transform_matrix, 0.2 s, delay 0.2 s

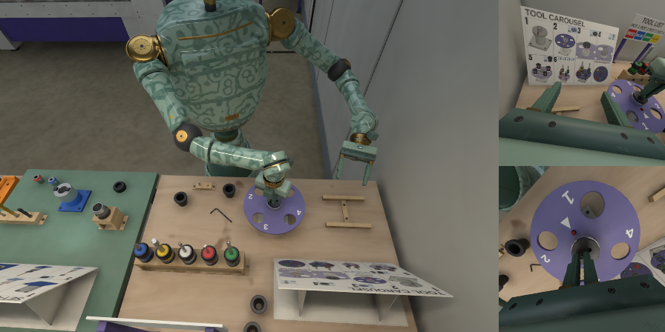R 522 8 151, 1 -1 -100, 75 66 0, 8. L 595 267 228, 69 -61 -40, -66 -75 1, 75. Base. Camera 921 -215 971, -56 20 -81, 38 93 -3
right matrix: -0.656 0.755 0.005 0.522 0.755 0.656 -0.006 0.008 -0.008 0.000 -1.000 0.151; gripper: 0.008
left matrix: 0.305 -0.660 0.687 0.595 -0.259 -0.751 -0.607 0.267 0.916 0.007 -0.400 0.228; gripper: 0.075
base: 0.000 0.000 0.000

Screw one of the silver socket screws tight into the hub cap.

right matrix: -0.472 0.882 0.003 0.523 0.882 0.472 0.001 0.008 -0.001 0.003 -1.000 0.151; gripper: 0.000
